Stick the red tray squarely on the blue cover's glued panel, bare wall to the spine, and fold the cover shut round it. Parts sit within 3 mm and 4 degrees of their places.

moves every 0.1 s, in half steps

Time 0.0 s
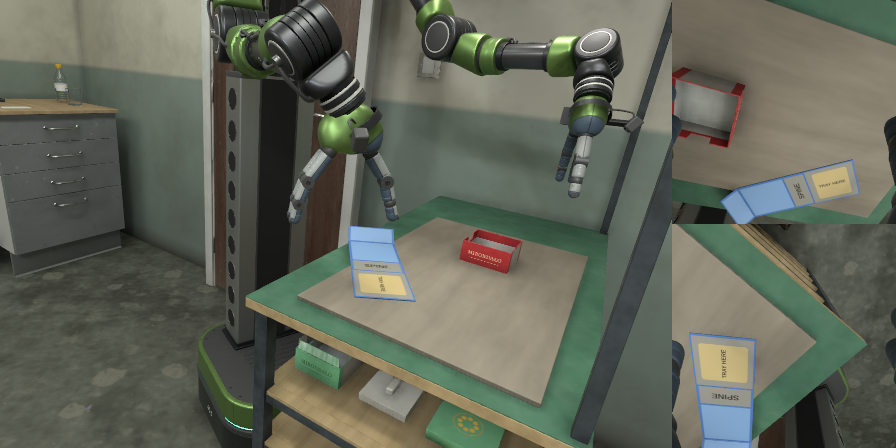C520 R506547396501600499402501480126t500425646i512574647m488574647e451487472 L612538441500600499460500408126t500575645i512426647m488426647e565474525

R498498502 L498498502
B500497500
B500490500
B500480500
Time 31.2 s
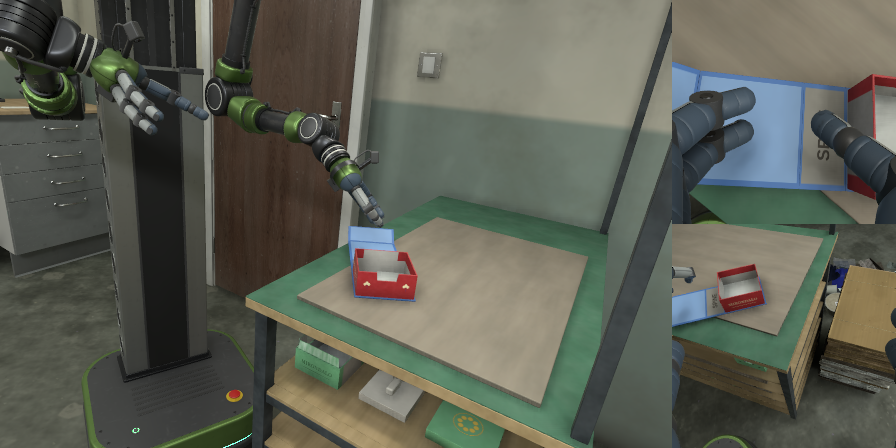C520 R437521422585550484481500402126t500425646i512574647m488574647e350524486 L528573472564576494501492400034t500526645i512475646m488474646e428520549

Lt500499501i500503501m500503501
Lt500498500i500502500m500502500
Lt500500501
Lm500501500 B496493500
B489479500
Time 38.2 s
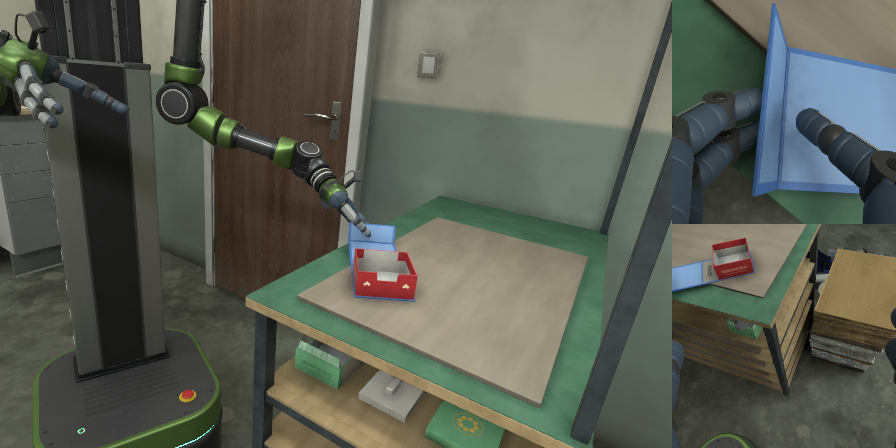C520 R404521419585550485482500402126t500425646i512574647m488574647e317524482 L525589494571570488501483402016t500515646i512481646m488484647e404525526

Lt500494500i500504500m500505500
Lt500494500i500504500m500505500
Lt500494500i500505500m500505500
Lt500495500i500505500m500506500
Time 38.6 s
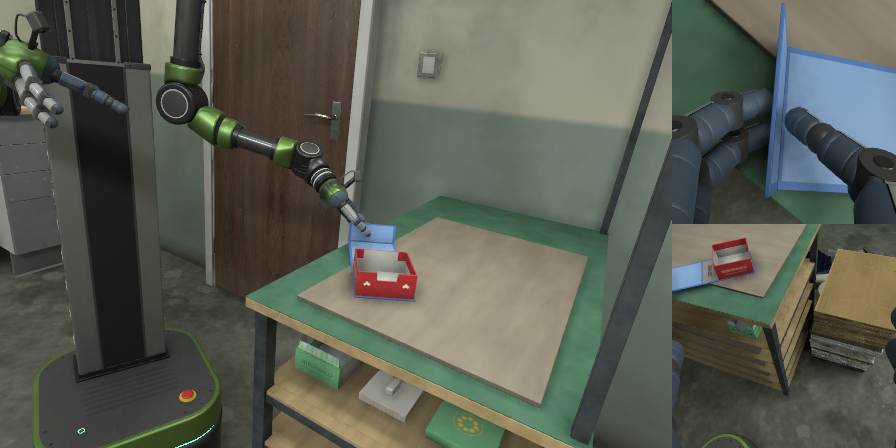C520 R404521419585550485482500402126t500425646i512574647m488574647e317524482 L525589494571570488501483402006t500509646i512485646m488488647e404525526

Li500505500m500506499
Lt500499499i500505500m500501499
Lt500499499i500505500m500500499
Lt500496499i500501500m500503499
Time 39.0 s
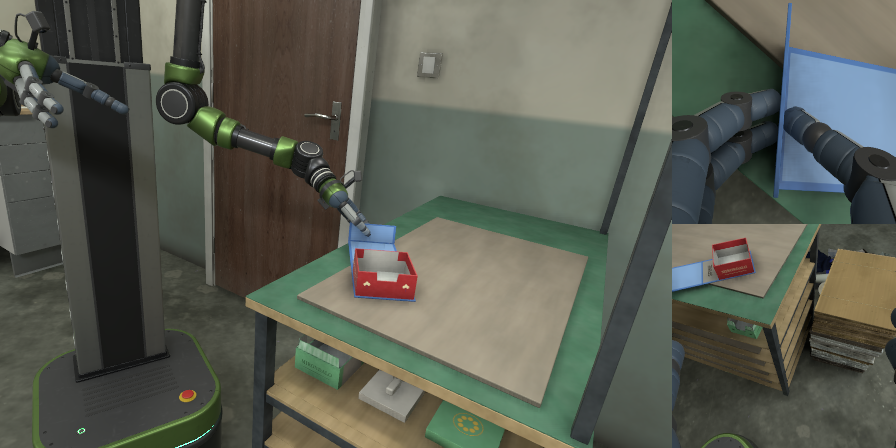C520 R404521419585550485482500402126t500425646i512574647m488574647e317524482 L525589494571570488501483402000t500507646i512490647m488490647e404525526

Lt500492497i500502498m500506498
Lt500489495i500504497m500509497
Li500506497
hold
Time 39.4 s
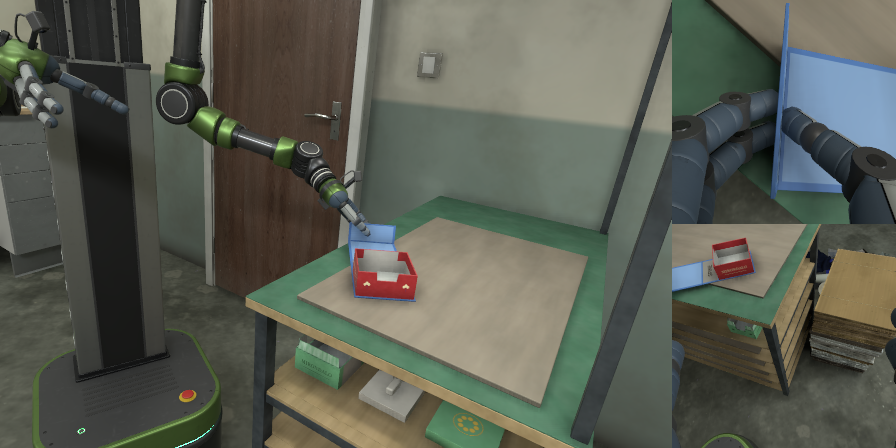C520 R404521419585550485482500402126t500425646i512574647m488574647e317524482 L525589494571570488501483402000t500505645i512490646m488491647e404525526

hold
L498490500i500507497
L498480498500500498500
L498456492502500498500
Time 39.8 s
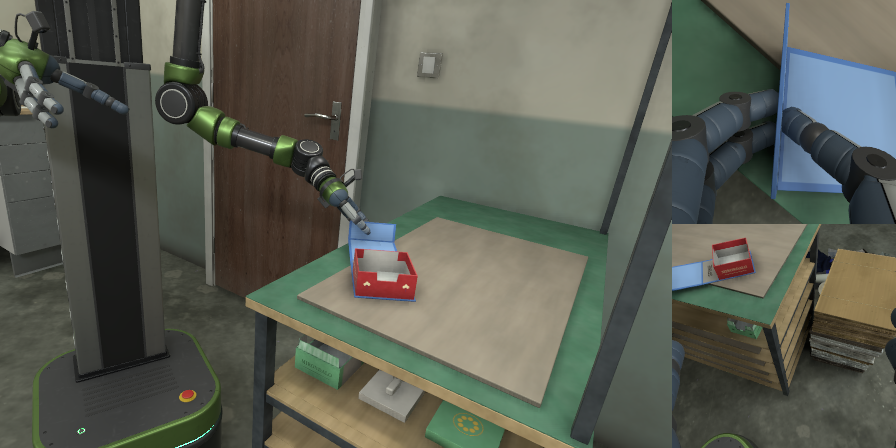C520 R404521419585550485482500402126t500425646i512574647m488574647e317524482 L525587494571570488501483402000t500505645i512490646m488491647e404525526

L499432482506500498500
L500408468510500499500
L498394456516500499500
L499392440520498499500
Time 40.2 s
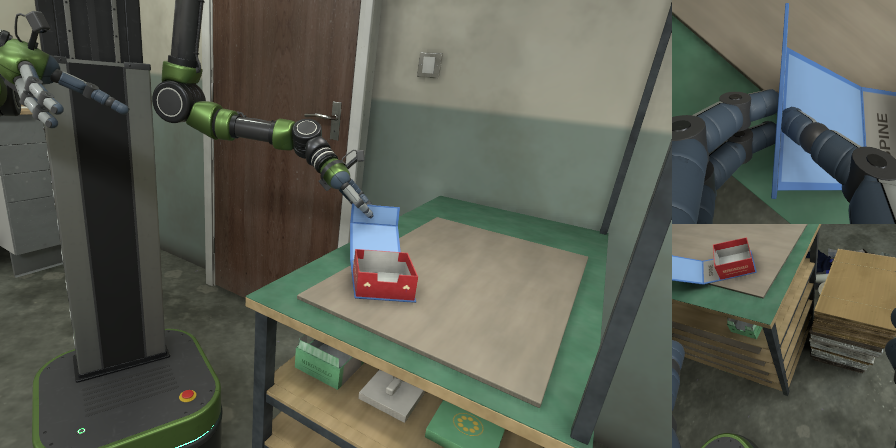C520 R404521419585550485482500402126t500425646i512574647m488574647e317524482 L525573488571570493501489401000t500505645i512490646m488491647e401524528

L500396426526498499500
L500404412530498500500
L501414402534500500500
L501426392538500500500
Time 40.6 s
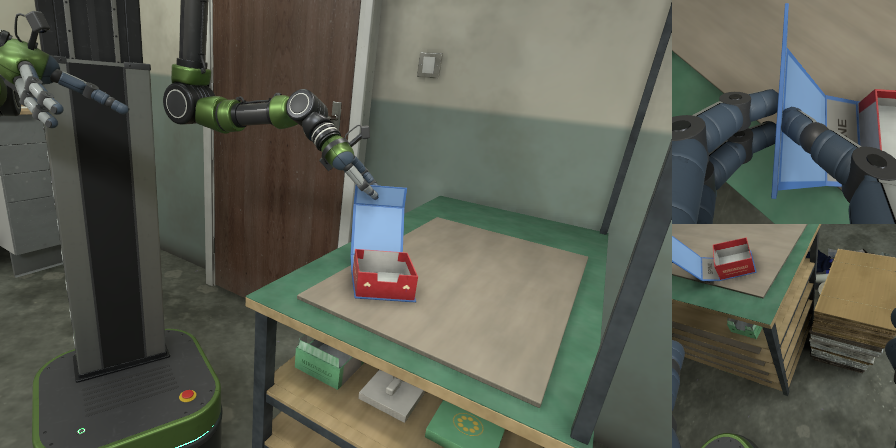C520 R404521419585550485482500402126t500425646i512574647m488574647e317524482 L525560477571570503501504400000t500505645i512490646m488491647e407525530

L502440386542500500500
L502456384546498500500
L502470384548498500500
L502482386550498501500
